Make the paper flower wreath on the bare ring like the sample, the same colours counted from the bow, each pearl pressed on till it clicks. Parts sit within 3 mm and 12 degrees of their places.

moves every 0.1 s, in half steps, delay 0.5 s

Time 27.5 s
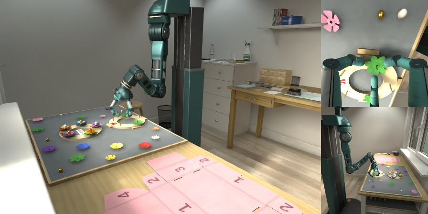C515 R452596545500600500598500520050t500466640i529517640m471517640e495573599

R498496499t500499500i499500499
R494488498
R485476500500502500500
R466474500500504500500t500500501
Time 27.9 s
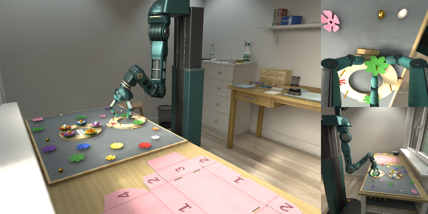C515 R452596545500600500598500520057t500464642i533519643m468519643e495573599

R440480498500508500500
R416488499500510500500
R403494497500512500500
R398498498502514501500
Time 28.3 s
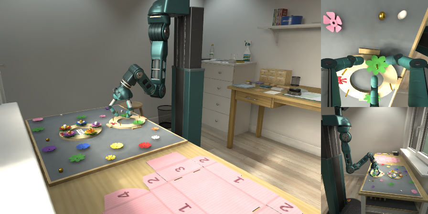C515 R451595545500600500598500520057t500463642i532518643m468519643e495573598

R398500498501514503500
R398500499499512502500
R398500499499512502500
R398498498499512502500
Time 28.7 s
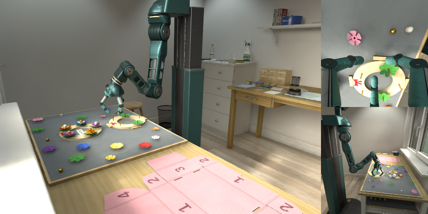C515 R437591545501600500599499514057t500463643i532518642m468519643e489572591

R400498498499512502500
R413496498499512502500
R434496498499510502500
R459496498
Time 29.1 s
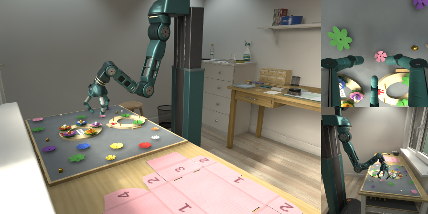C515 R416591545501600500600499504057t500463643i532518642m468519643e477568584

R484498499
hold
hold
hold
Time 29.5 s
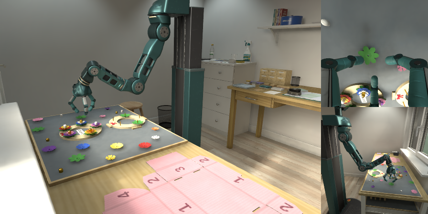C515 R396591544501600500600499496057t500463643i532518642m468519643e463562578

R497514501t500500499m501499499
R497530503
R499534504
R499526502
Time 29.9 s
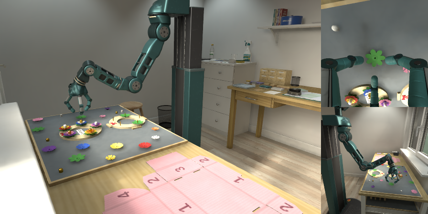C515 R393590544500600500600500495057t500463643i532518642m468519643e460560577

R500520500
R500516500
hold
R500502500
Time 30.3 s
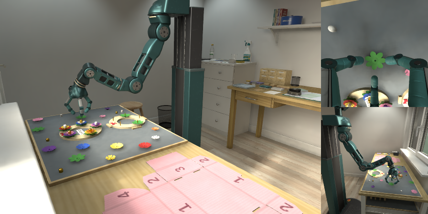C515 R392594544500600500600500495057t500463642i532518642m468518642e460560578

hold
hold
R500504500t500504495i496498494m504498494
R500506500t500504494
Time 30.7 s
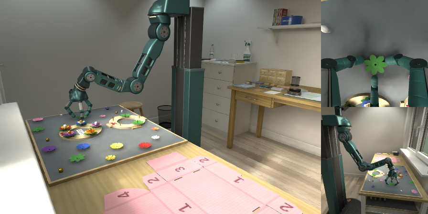C515 R392598545500600500600500495056t500463642i532518642m468518642e462561579

R500506500t500504495i496498495m504498495
Ri496498498m504498498
Ri496498500m500500499
Rt500500503i499499499m502499499
Rt500498504
R500500500t500500502i498499499m503498500
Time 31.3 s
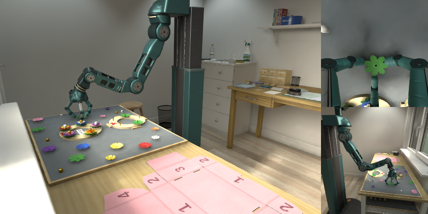C515 R392599545500600500600500495050t500466639i529517638m471516638e462561579

R500498500t500501500
R502496501t500502498
R504486499
R513476498498498499500
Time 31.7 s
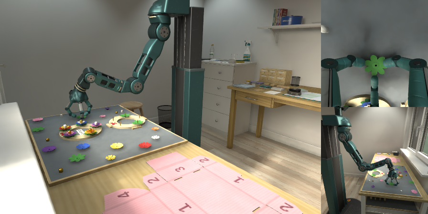C515 R392599545500600500600500495046t500467637i526515637m473515636e462561579

R535464496500492500500t500501499i497498499m503499499
R562462496500486500500
R585470495500480500500
R599486493500476500500
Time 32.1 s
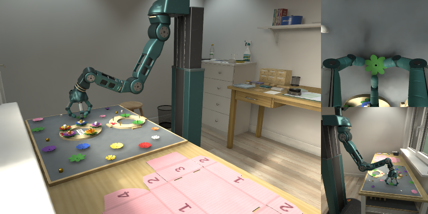C515 R392599545500600500600500495045t500467639i526515637m474515637e462561579

R605496491501476498500t500502499
R605498491501476498500
R605498491501476498500
R607498494501476498500
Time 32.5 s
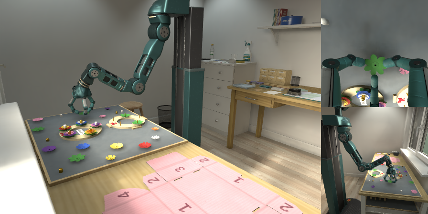C515 R399592544500600500600500500044t500467638i526515637m476514636e465563579

R607496494501476498500
R605496491501476498500
R605498491501476498500
R605500491499476497500
